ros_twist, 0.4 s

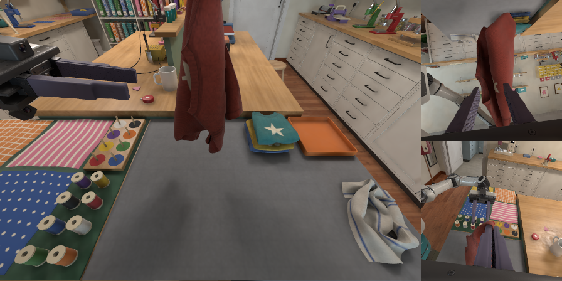R 449 -13 1305, -1 82 -57, 100 1 0, 3. L 405 144 1136, 11 -98 -16, 99 11 -2, 49. Base. Head 0 46. Camera 151 0 1257, 70 0 -72, 0 -100 0

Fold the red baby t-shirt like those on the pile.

right_twist: {linear: {x: 0.026, y: 0.000, z: 0.000}, angular: {x: 0.00, y: 0.00, z: 0.00}}
right_gripper: {position: 0.000}
left_twist: {linear: {x: -0.013, y: -0.051, z: -0.068}, angular: {x: 0.25, y: 0.04, z: 0.19}}
left_gripper: {position: 0.049}
cmd_vel: {linear: {x: 0.000, y: 0.000}, angular: {z: 0.000}}
head: {pan: 0.00, tilt: 0.00}
